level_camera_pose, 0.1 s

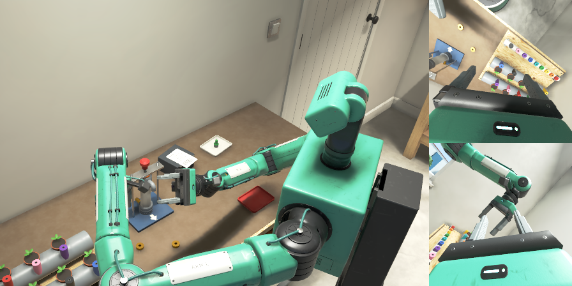R -87 949 988, -70 -40 -60, -8 -79 61, 60. L -213 996 916, 0 100 0, -41 0 -91, 110. Base. Camera 1346, 4 61 79, 100 -7 0
R478737497430460440492421561060 L447749479500600500459500409110 B500500500

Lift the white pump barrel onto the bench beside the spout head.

R475743503419463455493429571060
